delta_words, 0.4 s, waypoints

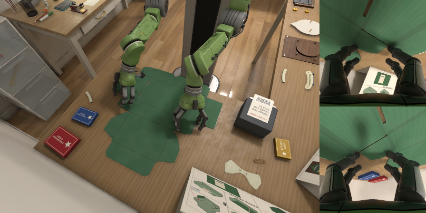R -216 635 442, -35 87 -35, 54 -12 -83, 59, tips 18 -37 147, 18 38 146, -18 38 146, -18 -38 146. L 83 634 292, -7 87 -49, 99 13 8, 68, tips 18 42 147, 18 -42 147, -18 -42 147, -18 42 147. Base. Camera 1463, -5 85 52, 100 6 0

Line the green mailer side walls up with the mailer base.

R right 27 down 4 away 53 tipaway 0 open 3t501497500i500500500m500500500r500499500 L right 26 down 4 away 52 tipaway 0 open 2t501502500i500500500m500500500r500500500 B500500500
